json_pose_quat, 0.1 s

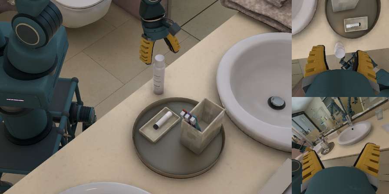R 411 -54 255, 35 93 -7, 84 -35 -41, 87. L 81 533 171, 27 20 -94, 59 -80 0, 66. Camera 883 582 998, -61 -7 -79, -11 99 -1
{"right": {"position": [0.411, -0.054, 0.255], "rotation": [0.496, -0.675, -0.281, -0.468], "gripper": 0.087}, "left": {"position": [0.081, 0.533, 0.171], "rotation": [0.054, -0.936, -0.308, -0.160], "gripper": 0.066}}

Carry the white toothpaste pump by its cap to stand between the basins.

{"left": {"position": [0.080, 0.532, 0.204], "rotation": [0.054, -0.936, -0.308, -0.161], "gripper": 0.065}}
